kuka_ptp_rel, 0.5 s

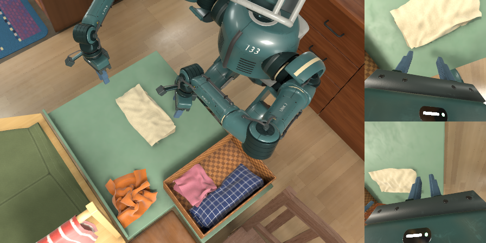R joints 99 53 -100 88 -71 80 28, 508 -261 80, 0 26 -97, 8 -96 -26, 20. L joints 110 19 -103 117 94 -71 62, 363 -6 89, 16 -11 -98, -58 -82 -1, 60. Torso joints 247. Base. Camera 734 437 1212, -28 -31 -91, -79 61 4

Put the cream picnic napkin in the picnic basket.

L: PTP_REL {A1 -0.79, A2 -2.14, A3 0.18, A4 -3.92, A5 1.65, A6 -0.81, A7 2.84}
